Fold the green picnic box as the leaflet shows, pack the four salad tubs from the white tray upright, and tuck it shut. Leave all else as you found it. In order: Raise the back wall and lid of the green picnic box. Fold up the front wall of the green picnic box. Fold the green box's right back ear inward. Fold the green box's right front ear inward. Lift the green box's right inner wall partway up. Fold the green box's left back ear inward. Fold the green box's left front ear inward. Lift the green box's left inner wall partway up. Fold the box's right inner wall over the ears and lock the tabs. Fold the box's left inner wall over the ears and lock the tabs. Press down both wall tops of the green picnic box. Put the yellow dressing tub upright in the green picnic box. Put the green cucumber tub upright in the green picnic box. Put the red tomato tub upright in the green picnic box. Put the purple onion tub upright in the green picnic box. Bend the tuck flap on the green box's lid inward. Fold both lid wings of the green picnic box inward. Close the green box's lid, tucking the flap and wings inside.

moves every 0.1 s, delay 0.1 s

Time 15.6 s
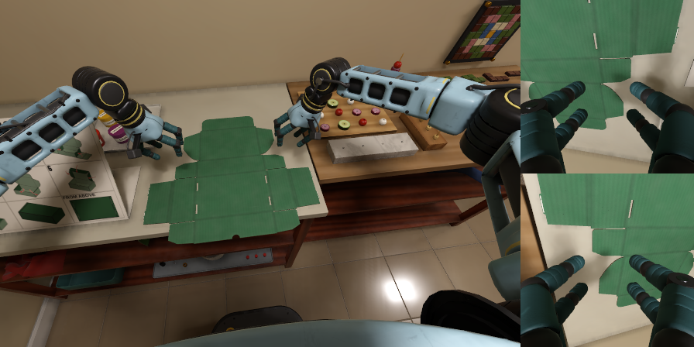C554 R527621369470595509407472478048t519468631i519532631m481532631r481468631e593554307 L442617353519596519402520498048t519532631i519468631m481468631r481532631e398567273 E493555

L494509506
hold
hold
L500499500
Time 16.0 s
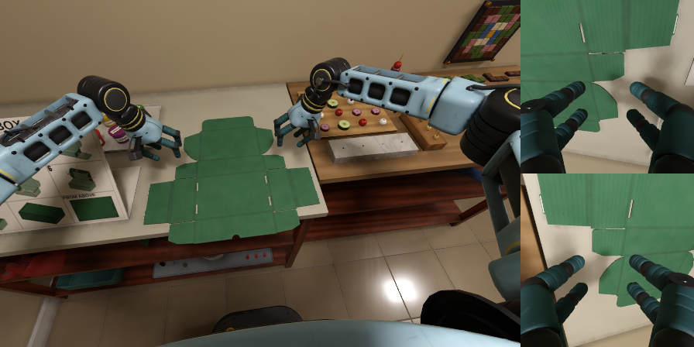C554 R527621369470595509407472478048t519468631i519532631m481532631r481468631e593554307 L439622356518596520402519498048t519532631i519468631m481468631r481532631e400568274 E493555

hold
hold
R500505499 L500505499
R500511499 L500513499
R500523500 L501527500
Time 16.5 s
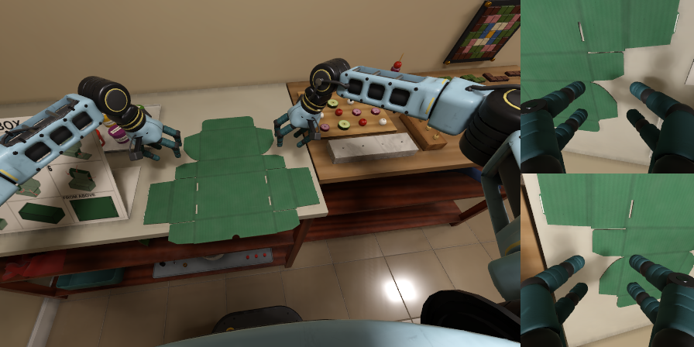C554 R527622369470595509407472478048t519468631i519532631m481532631r481468631e593554307 L439623357518596520402519498048t519532631i519468631m481468631r481532631e400568274 E493555

R500534500 L501539501
R500543500 L502546501
R500545500 L502547500
R499540499 L503539499
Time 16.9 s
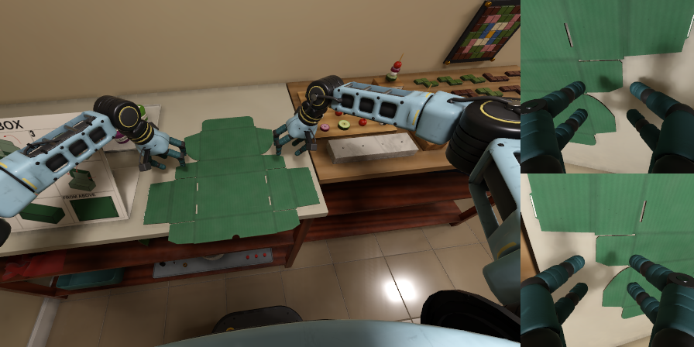C554 R527634369470595508407472478048t519468631i519532631m481532631r481468631e590559307 L439636357518596520402519498048t519532631i519468631m481468631r481532631e402572275 E493555

R500531497 L504529498
R504520496 L510516496
R510511496 L517507496500500499500
R518505496 L525503495
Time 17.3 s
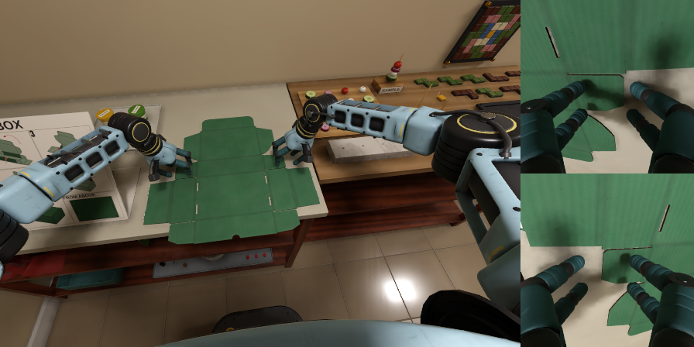C554 R527644369470595509407472478048t519468631i519532631m481532631r481468631e588564307 L441645357518596520402519498048t518533631i519468631m481468631r481532631e405577275 E493555

R524503495 L530503496499500498500e510502507
R528502495 L533502496499500497500t500498501
R530502495 L533502497
R530502495t500496501 L533502496499500496500
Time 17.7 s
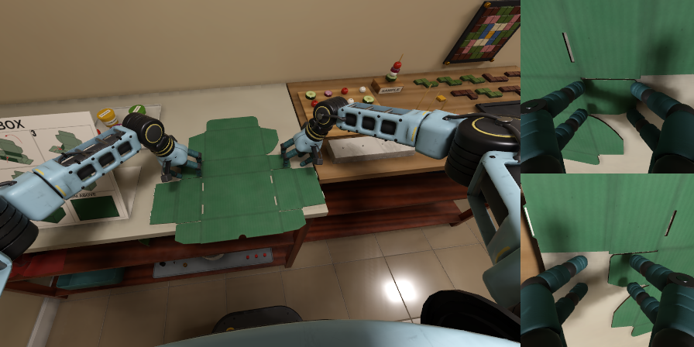C554 R535645368470595509406473478045t519471630i519532631m481532631r481468631e592564306 L450645357520596519402520498048t518532631i519468631m481468631r481532631e408577278 E493555

R529501495t500495501 L533503496
R525501495t500494501 L528502496
R520501496t500493501 L524503497500500497500
R513502497 L516503498t501499500
